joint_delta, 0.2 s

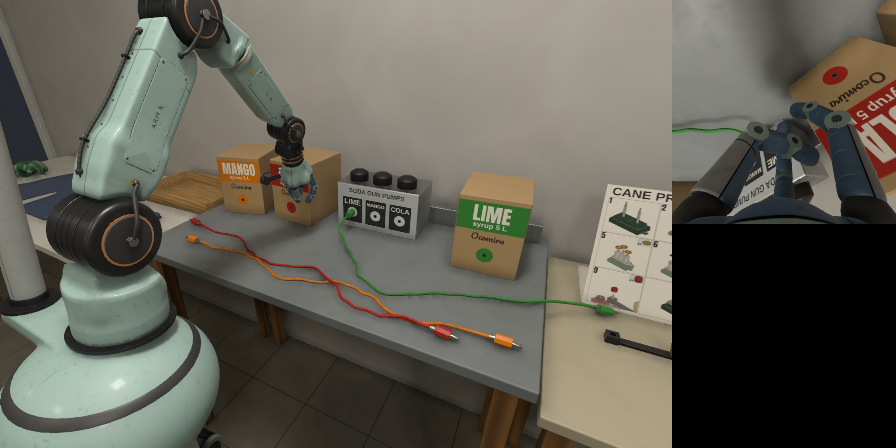R joints 0 23 108 16 23 -34, 542 28 118, 34 11 -94, 88 32 35, 25, tips 0 28 102, 14 8 146, -15 8 146. Torso joints 286. Base. Camera -274 -561 532, 78 45 -44, 49 -87 -2

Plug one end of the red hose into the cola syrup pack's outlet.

R454483517517513442499t500500500i500500500m500500500 B500500500
